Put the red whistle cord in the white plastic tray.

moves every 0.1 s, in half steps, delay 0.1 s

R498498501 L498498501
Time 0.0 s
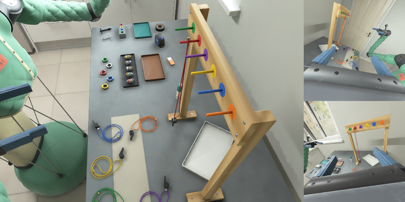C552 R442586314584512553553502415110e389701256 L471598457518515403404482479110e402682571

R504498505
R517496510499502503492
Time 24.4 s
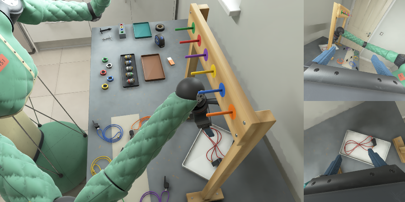C552 R554674355545589499499500400080e439658273 L471598458518515403404482479110e401682572

hold
hold
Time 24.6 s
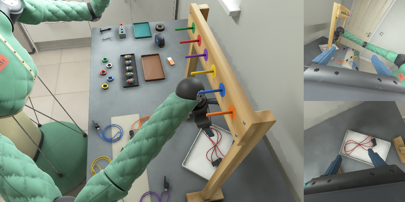C552 R554674355545589499499500400080e439658273 L470598458518515403404482479110e401682572

hold
hold
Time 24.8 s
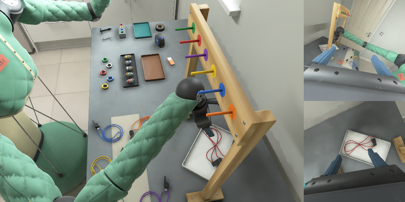C552 R554674355545589499499500400080e439658273 L470598458518515403404482479110e401682572

hold
hold
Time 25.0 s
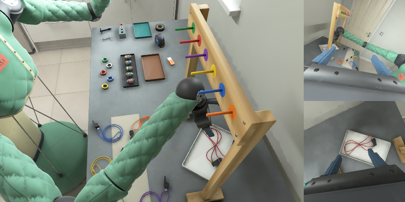C552 R554674355545589499499500400080e439658273 L470598458518515403404482479110e401682572

done
